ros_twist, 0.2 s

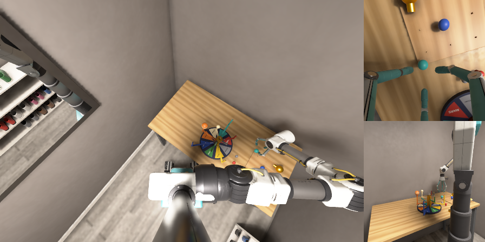R 258 -586 880, 0 0 -100, -12 99 0, 55, tips 0 -34 200, 29 17 199, -29 17 199. Base. Camera 27 -12 2026, 36 1 -93, 1 -100 -1

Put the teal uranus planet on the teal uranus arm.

twist: {linear: {x: -0.001, y: -0.011, z: -0.056}, angular: {x: 0.00, y: 0.00, z: 0.00}}
gripper: {position: 0.056}
thumb: {thumb_x: 0.000, thumb_y: 0.000, thumb_z: 0.000}
index: {index_x: 0.000, index_y: 0.000, index_z: 0.000}
middle: {middle_x: 0.000, middle_y: 0.000, middle_z: 0.000}
cmd_vel: {linear: {x: 0.000, y: 0.000}, angular: {z: 0.00}}
